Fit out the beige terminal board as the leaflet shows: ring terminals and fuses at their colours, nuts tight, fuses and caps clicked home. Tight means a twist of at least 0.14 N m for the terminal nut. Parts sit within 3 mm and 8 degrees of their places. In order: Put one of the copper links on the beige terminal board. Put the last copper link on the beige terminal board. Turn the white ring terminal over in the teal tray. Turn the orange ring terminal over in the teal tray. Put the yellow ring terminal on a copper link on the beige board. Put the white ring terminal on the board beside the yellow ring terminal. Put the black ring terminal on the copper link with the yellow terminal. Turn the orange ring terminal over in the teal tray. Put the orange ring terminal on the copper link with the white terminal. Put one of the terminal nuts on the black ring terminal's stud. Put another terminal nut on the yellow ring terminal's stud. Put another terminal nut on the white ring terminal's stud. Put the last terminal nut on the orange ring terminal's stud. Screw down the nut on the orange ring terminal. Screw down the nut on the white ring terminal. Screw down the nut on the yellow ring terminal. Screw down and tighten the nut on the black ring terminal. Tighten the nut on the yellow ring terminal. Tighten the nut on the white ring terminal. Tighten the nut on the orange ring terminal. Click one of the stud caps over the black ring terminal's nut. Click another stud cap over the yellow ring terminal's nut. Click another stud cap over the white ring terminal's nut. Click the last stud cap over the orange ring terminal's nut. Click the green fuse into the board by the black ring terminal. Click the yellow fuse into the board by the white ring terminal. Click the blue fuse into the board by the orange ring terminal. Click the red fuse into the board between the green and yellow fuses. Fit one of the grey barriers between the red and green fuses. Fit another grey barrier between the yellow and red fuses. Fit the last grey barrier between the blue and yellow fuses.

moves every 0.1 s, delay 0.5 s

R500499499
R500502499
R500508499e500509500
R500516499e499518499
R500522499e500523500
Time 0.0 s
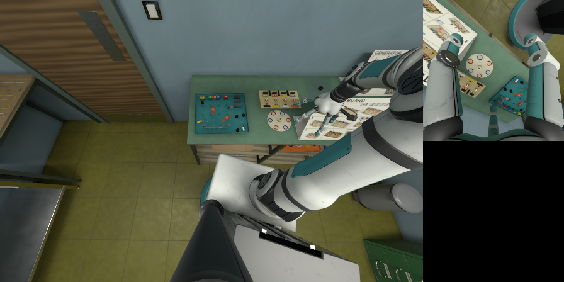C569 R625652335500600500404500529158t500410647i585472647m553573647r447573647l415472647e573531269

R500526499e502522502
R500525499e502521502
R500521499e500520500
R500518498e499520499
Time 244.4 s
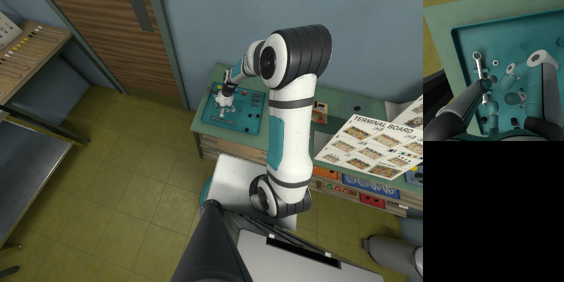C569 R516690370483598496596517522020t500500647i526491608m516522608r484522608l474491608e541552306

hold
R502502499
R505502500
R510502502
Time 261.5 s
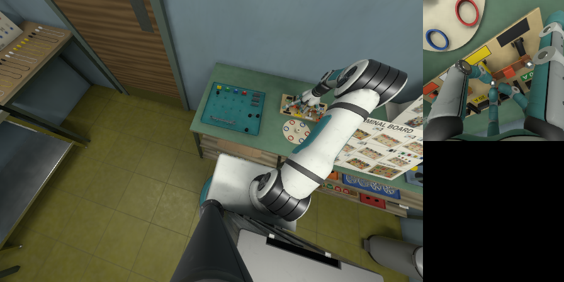C569 R647697379499600507523494597019t500483632i611464631m510514632r489514633l388464630e600573309

R437497491498490500500
R436499491498490500500
R436500492498491500500
R437500492498491500500
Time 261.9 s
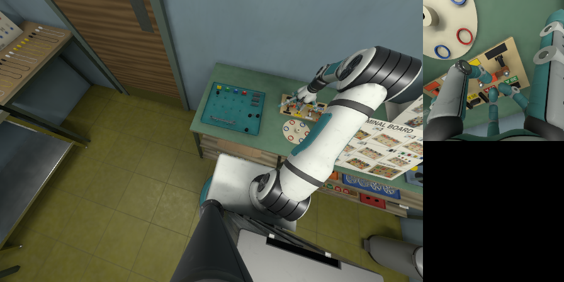C569 R632688378500600505515495599019t500483632i611464631m510514632r489514633l387464629e593563306

R439505492499491501500
R443510491499491501500
R455512493499493501500
R469510495499495501500
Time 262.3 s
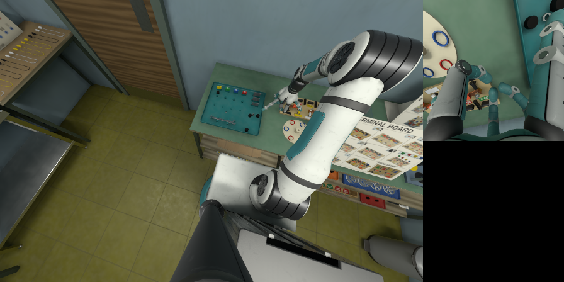C569 R605687374500600503501497600019t500483632i611464631m510514632r489514633l387464629e579554304

R484505497
hold
R501499499500500500500
hold
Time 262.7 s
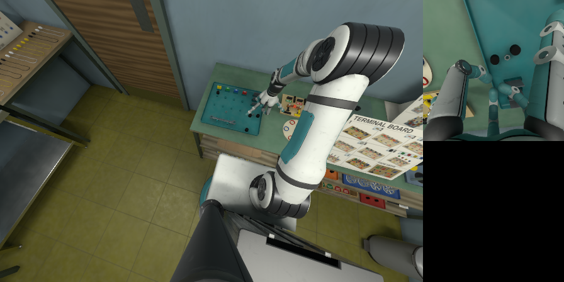C569 R579690371500600501487499599019t500483632i611464631m510514632r489514633l387464629e568550305

hold
hold
hold
hold
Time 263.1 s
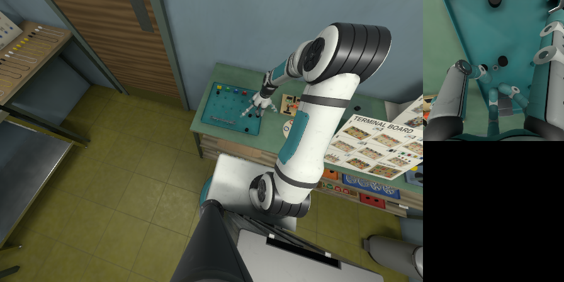C569 R573692370500600500485500599019t500483632i611464631m510514632r489514633l387464629e564551306

R502499498
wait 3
R497509499
R495520498
R495526498
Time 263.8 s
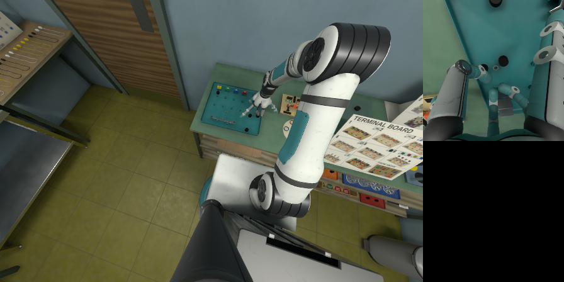C569 R574692370500600500485500599019t500483632i611464631m510514632r489514633l387464629e564551306

R496525498
R497519498
R499512498
hold
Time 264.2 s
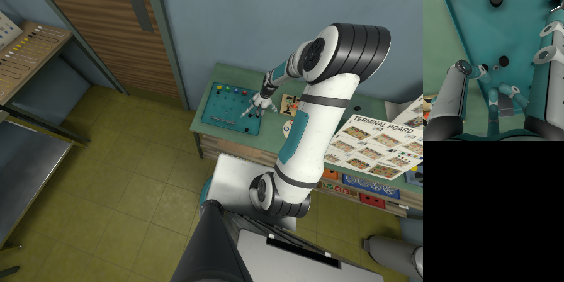C569 R573694370500600500485500599019t500483632i611464631m510514632r489514633l387464629e564552307

R501501499
Rt500499501m501501501
hold
hold
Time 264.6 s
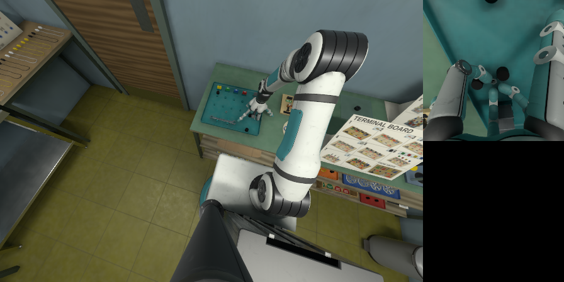C569 R571704370500600500485500599019t500483632i611464631m510514632r489514633l387464629e564558312

hold
Rr499501501
hold
Rt500500501m500500501r500500501
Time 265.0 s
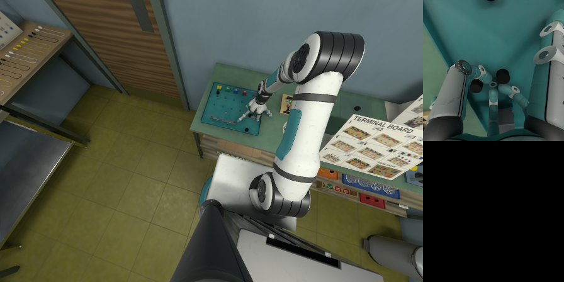C569 R571706370500600500485500599019t500483632i611464631m510514632r490514632l387464629e564558313

Rt500504501m498497501r502497501
hold
Rt500504500m497496500r503496500
Rt500505500i501500499m497496500r503496500
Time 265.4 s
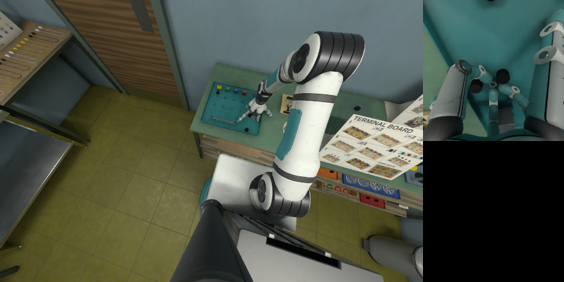C569 R571706370500600500485500599019t500483632i611464631m510514632r490514632l387464629e564558313

Rt500501500m500499500r500500499
Rt500502498m499499498r501499498l502500501
Rt500504496i498501502m498497496r502497496l506502505
Ri495502504m497496497r503496497l506502505
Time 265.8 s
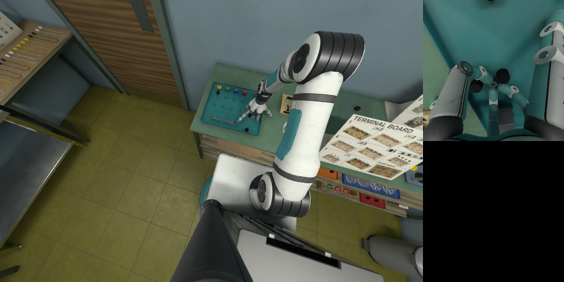C569 R571705370500600500485500599013t500486632i611464631m509512632r491512632l387464629e564558313

Ri493502506l506502505
Ri493502506l506502505
Rl506502505
Ri493502506l506502504
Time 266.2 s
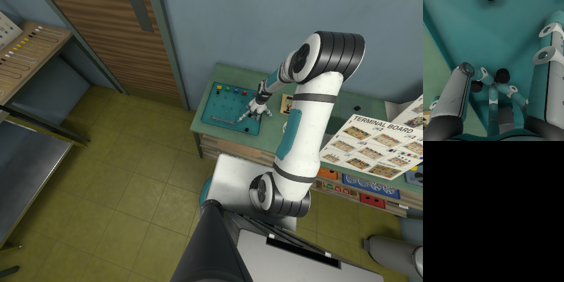C569 R571705370500600500485500599011t500487632i610464632m508511632r492511632l388464630e564558313

Ri492502506l506502504
R501500499l506502504
R501494499i493502505l506502504
R501487499
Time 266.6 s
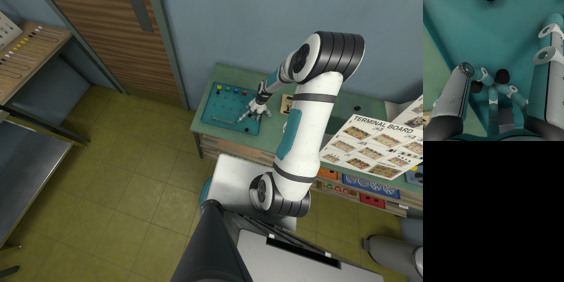C569 R571706370500600500485500599010t500488632i608465634m507510632r492510632l395466636e564558313

R501479499l507502504
R500474499l507502504
R500482499
R501493499l505502502
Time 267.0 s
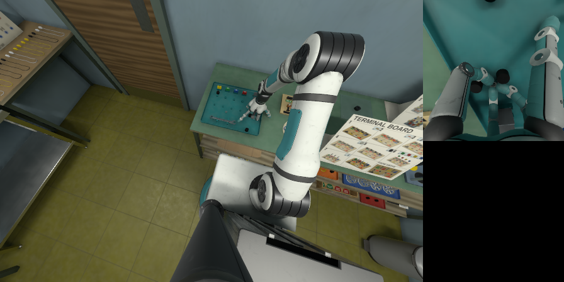C569 R571705370499600500485500599010t500488632i606466635m507510632r492510632l398467638e564558313

hold
hold
R515491500
R532483500
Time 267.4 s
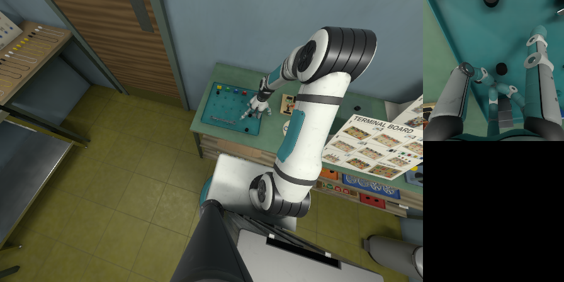C569 R571698370500600500485500599010t500488632i596469643m507510632r492510632l406469643e563553309

R548478501500501501500
R556479501
R562485502
R564492502500501500500
